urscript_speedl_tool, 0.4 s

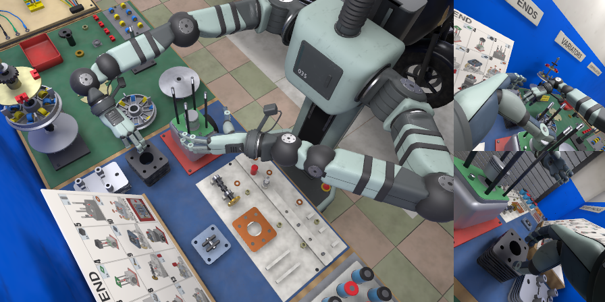R -223 778 447, 19 96 -20, 67 -28 -69, 45, tips 13 11 104, 20 68 105, 5 68 105, -8 34 55. L -31 614 415, -59 18 79, 80 -1 60, 81, tips 13 21 98, 18 -99 98, 3 -100 99, -11 -100 96. Base. Camera 880, 3 88 48, 100 -4 0

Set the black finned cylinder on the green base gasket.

speedl(in_tool([0.005, -0.027, 0.090, 0.00, 0.00, 0.00]), a=5) # right
rq_move(114) # right
set_thumb([0.000, 0.000, 0.000]) # right
set_index([0.000, 0.000, 0.000]) # right
set_middle([0.000, 0.000, 0.000]) # right
set_ring([0.000, 0.000, 0.000]) # right
speedl(in_tool([0.001, -0.001, 0.000, 0.00, 0.00, 0.00]), a=5) # left
rq_move(0) # left
set_thumb([0.000, 0.000, 0.000]) # left
set_index([0.000, 0.000, 0.000]) # left
set_middle([0.000, 0.000, 0.000]) # left
set_ring([0.000, 0.000, 0.000]) # left
set_base([0.000, 0.000, 0.000])
